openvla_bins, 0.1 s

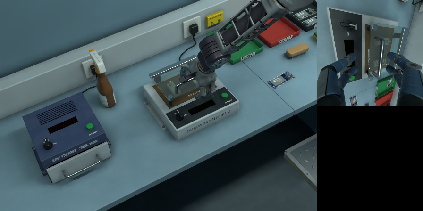R 127 -73 1443, -14 34 93, -52 -82 22, 73, tips 18 -40 147, 18 49 147, -18 48 146, -18 -40 146. Camera 2029, -9 -67 -73

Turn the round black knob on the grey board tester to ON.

126 126 123 126 121 116 128 128 131 128 128 128 128 128 128 128 128 131 128
